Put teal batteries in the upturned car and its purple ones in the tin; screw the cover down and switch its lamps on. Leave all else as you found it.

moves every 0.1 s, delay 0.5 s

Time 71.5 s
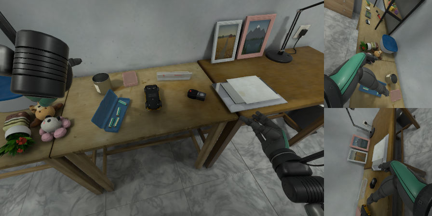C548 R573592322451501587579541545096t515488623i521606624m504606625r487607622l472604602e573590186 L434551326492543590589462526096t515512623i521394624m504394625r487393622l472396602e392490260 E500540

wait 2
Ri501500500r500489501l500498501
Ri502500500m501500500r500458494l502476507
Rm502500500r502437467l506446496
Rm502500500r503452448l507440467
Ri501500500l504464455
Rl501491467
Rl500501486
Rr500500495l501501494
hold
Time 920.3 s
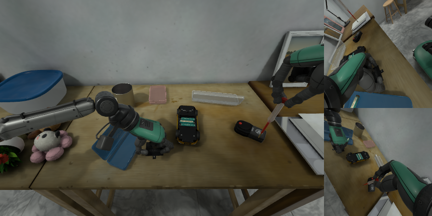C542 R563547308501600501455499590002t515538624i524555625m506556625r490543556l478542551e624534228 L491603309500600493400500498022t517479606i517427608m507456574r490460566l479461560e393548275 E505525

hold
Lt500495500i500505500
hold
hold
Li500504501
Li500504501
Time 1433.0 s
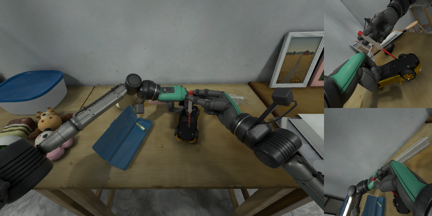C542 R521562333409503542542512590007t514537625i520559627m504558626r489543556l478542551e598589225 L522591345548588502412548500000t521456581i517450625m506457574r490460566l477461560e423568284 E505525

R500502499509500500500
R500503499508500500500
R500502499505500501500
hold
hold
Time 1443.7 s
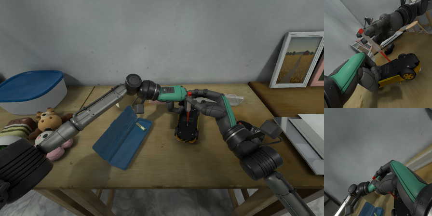C542 R520563332412495547547478586005t518539624i522561627m504557625r489543556l478542551e587597217 L522591345548588502412548500000t521456581i517449625m506457574r490460566l477461560e424568284 E505525

R500501502499501499500
R497500506495498496500
R494500509492499493500 Li499496500
R494500507493501494500e505498512
R497501504497502497500e499500504
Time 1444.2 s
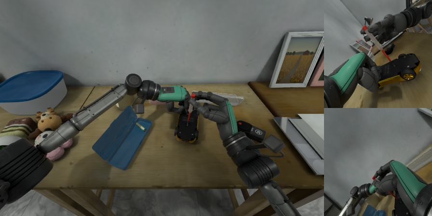C542 R521563330415487550552476582005t518539624i522561627m504557625r489543556l478542551e579601212 L522591345548588502412548500000t521456581i517450625m506457574r490460566l477461560e423568284 E505525

R500501502499500499500
R501502502500496500500
R504502500502496502500
R505503497504498504500
hold
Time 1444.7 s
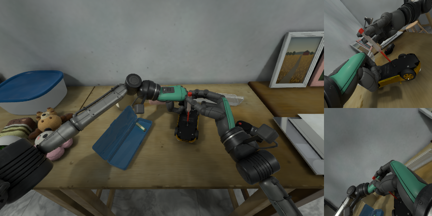C542 R519563332415497552551479583005t518539624i522561627m504557625r489543556l478542551e581600215 L522591345548588502412548500000t521456581i517449625m506457574r490460566l477461560e423568284 E505525

hold
Li499496500
hold
R501502501
R500501502499500500500
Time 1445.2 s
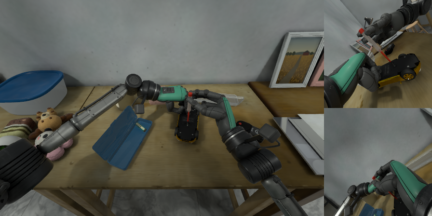C542 R520563332413494549549478584005t518539624i522561627m504557625r489543556l478542551e584599215 L522591345548588502412548500000t521456581i517450625m506457574r490460566l477461560e423568284 E505525

R499501504497500498500
R497501505496498497500
R498501505496493497500
R499501504497493498500
R501502503499499499500
R503502498503503503500
R508504493508502508500 Li499496500
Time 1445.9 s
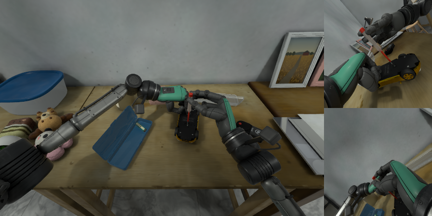C542 R520563332413495549549478584005t518539624i522561627m504557625r489543556l478542551e584599216 L522592345548588502412548500000t521456581i517449625m506457574r490460566l477461560e424568284 E505525

R509504492509500509500
R507503496505498505500
R502502499501501502500
R499501499500509501500
R499502499500512501500
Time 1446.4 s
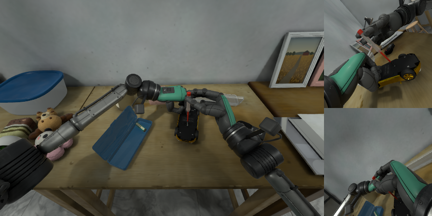C542 R519563332411497546545479587005t518539624i522561627m504557625r489543556l478542551e589596219 L522592345548588502412548500000t521456581i517449625m506457574r490460566l477461560e424568284 E505525

R501502500500507500500
R499501505497500497500
R494499510492499493500
R492499511490500492500
R494500506494502495500
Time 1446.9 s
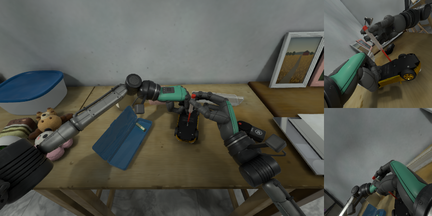C542 R521563330413486548550475583005t518539624i522561627m504557625r489543556l478542551e582600212 L522591345548588502412548500000t521456581i517450625m506457574r490460566l477461560e423568284 E505525

R499501502498500498500
R501501501499496500500
R503502501501495501500 Li500497500
R505502498504497504500
R505503496504499505500
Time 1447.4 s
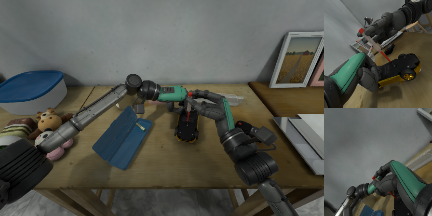C542 R519563332415497553552478582005t518539624i522561627m504557625r489543556l478542551e579601215 L522591345548588502412548500000t521456581i517450625m506457574r490460566l477461560e423568284 E505525

R504502498
R502502500501500501500
hold
Li499497500
R501501502 Li499497500
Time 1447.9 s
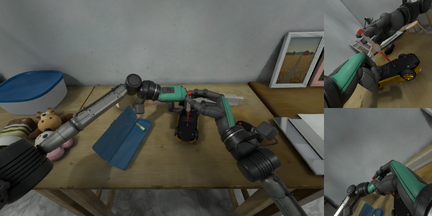C542 R520563332413496550549478584005t518539624i522561627m504557625r489543556l478542551e583599216 L522591345548588502412548500000t521456581i517450625m506457574r490460566l477461560e423568284 E505525

R499501503498500498500
R497501504496501497500
R496501504496505497500
R497501503498508498500
R499501502499505498500
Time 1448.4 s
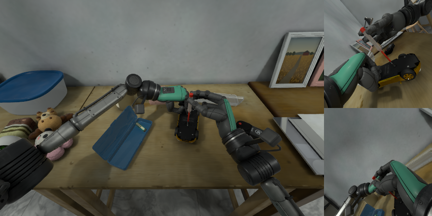C542 R520563331413493549550477584005t518539624i522561627m504557625r489543556l478542551e582600214 L522591345548588502412548500000t521456581i517449625m506457574r490460566l477461560e424568284 E505525

R501501501500499500500
R507502497505497505500
R511504492509499510500
R509504492508501508500
hold
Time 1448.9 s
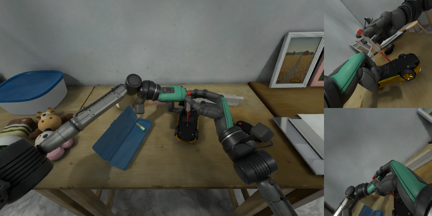C542 R519563333417498555554479581005t518539624i522561627m504557625r489543556l478542551e577602215 L522592345548588502412548500000t521456581i517449625m506457574r490460566l477461560e424568284 E505525

R501502502501494501500
R501501503500488500500
R503501503
R502501502499497499500
R495500506495500495500
